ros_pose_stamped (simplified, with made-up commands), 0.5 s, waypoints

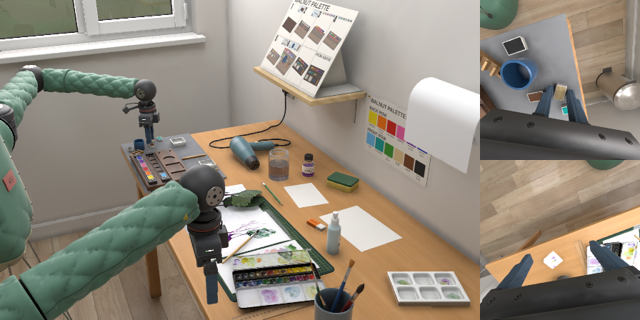R 608 -607 191, 0 0 -100, 0 100 0, 110. L 580 556 27, 0 0 -100, 33 94 0, 27. Base. Camera 483 -1450 857, 21 88 -43, 97 -24 -2
right_pose: {position: {x: 0.6082, y: -0.6069, z: 0.1908}, orientation: {x: 0.000, y: -1.000, z: 0.000, w: 0.001}}
right_gripper: {position: 0.1100}
left_pose: {position: {x: 0.5797, y: 0.5559, z: 0.0266}, orientation: {x: 0.169, y: 0.986, z: -0.001, w: 0.001}}
left_gripper: {position: 0.0270}
base: {forward: 0.0000, left: 0.0000, turn_left: 0.000}

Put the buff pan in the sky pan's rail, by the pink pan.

right_pose: {position: {x: 0.6080, y: -0.6072, z: 0.1907}, orientation: {x: 0.000, y: -1.000, z: 0.001, w: 0.001}}
left_pose: {position: {x: 0.5795, y: 0.5559, z: 0.0268}, orientation: {x: 0.169, y: 0.986, z: 0.001, w: 0.003}}
left_gripper: {position: 0.0000}
base: {forward: 0.0000, left: 0.0001, turn_left: 0.001}
